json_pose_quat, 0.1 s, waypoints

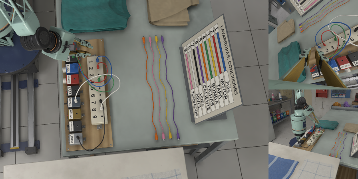R 570 -475 159, 52 22 -83, -43 -77 -48, 20. Base. Camera 645 -1232 1686, 7 33 -94, 99 -11 4
{"arm": {"position": [0.570, -0.475, 0.159], "rotation": [0.192, -0.913, 0.283, -0.223], "gripper": 0.020}, "base": [0.000, 0.000, 0.000]}

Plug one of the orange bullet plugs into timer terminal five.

{"arm": {"position": [0.595, -0.467, 0.159], "rotation": [0.253, -0.884, 0.335, -0.206]}}
